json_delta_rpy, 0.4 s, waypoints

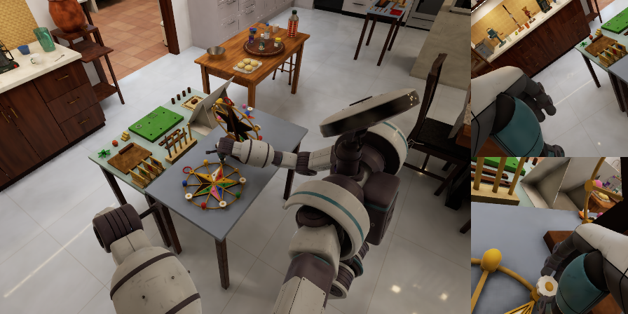R 760 -188 853, 3 -3 -100, 69 -72 4, 29, tips 21 32 153, 34 82 155, 9 81 154. L 464 583 1333, 4 0 -100, -100 0 -4, 50, tips 21 -23 153, 34 -93 155, 9 -93 155. Base. Camera -61 690 2085, 44 -54 -71, -79 -62 -2

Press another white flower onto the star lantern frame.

{"right": {"position": {"x": -0.8, "y": -1.1, "z": -5.3}, "rotation": {"roll": 0.8, "pitch": -0.2, "yaw": -0.7}, "grip": 0.12, "thumb": {"thumb_x": 3.0, "thumb_y": 28.7, "thumb_z": -8.9}, "index": {"index_x": -1.7, "index_y": -16.1, "index_z": -5.0}, "middle": {"middle_x": -0.6, "middle_y": -11.9, "middle_z": -4.9}}, "left": {"position": {"x": -0.2, "y": -0.4, "z": 0.5}, "thumb": {"thumb_x": 0.2, "thumb_y": 0.5, "thumb_z": 0.0}, "index": {"index_x": 0.0, "index_y": -0.1, "index_z": 0.0}, "middle": {"middle_x": 0.0, "middle_y": -0.1, "middle_z": 0.0}}, "base": {"forward": -0.1, "left": 0.0, "turn_left": 0.0}}
